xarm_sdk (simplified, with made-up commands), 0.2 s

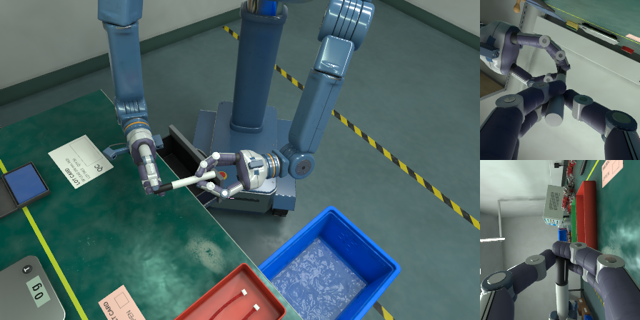R 703 -211 876, 89 45 -5, -3 -4 -100, 2, tips 0 -12 144, 12 0 143, -12 15 147. L 665 -118 872, 40 -91 7, 87 36 -34, 0, tips 0 10 144, 12 -2 145, -12 -9 145. Camera 1067 -60 1461, -62 3 -78, -7 99 9
right.set_servo_cartesian([702.8, -211.5, 875.9, -92.7, -1.4, -62.9])
right.set_gripper_position(15)
right.move_thumb(0.0, -12.0, 144.2)
right.move_index(11.5, -0.3, 142.8)
right.move_middle(-11.5, 14.9, 146.9)
left.set_servo_cartesian([665.2, -117.7, 871.6, -79.1, 69.6, -146.2])
left.set_gripper_position(0)
left.move_thumb(0.0, 10.5, 144.1)
left.move_index(11.5, -1.5, 144.7)
left.move_middle(-11.5, -8.9, 145.3)

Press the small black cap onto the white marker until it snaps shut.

right.set_servo_cartesian([699.8, -202.0, 874.7, -92.7, -1.2, -62.6])
right.set_gripper_position(0)
right.move_thumb(0.0, -2.0, 140.2)
right.move_index(11.5, -1.5, 142.6)
right.move_middle(-11.5, 0.0, 141.0)
left.set_servo_cartesian([665.8, -120.3, 872.0, -78.8, 69.6, -146.0])
left.move_thumb(0.0, -11.2, 132.3)
left.move_index(11.5, 1.1, 143.9)
left.move_middle(-11.5, 20.0, 126.5)
